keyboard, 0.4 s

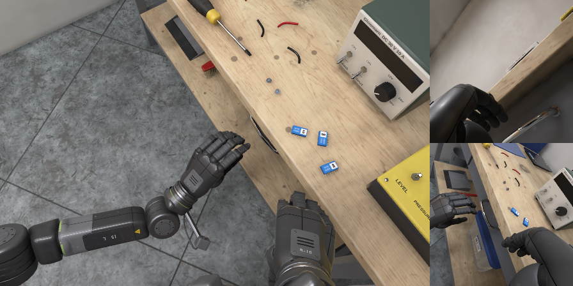R 83 533 51, 0 100 0, 24 0 97, 96, tips 15 -12 123, 21 106 124, 4 106 125, -13 107 122, -28 104 102. L 34 684 252, 72 26 64, -20 97 -17, 34, tips 15 -23 124, 21 -71 126, 4 -71 125, -12 -72 122, -28 -74 109. Camera 1482, -3 93 37, 100 3 0

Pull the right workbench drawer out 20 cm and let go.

L> d10 f1 w6
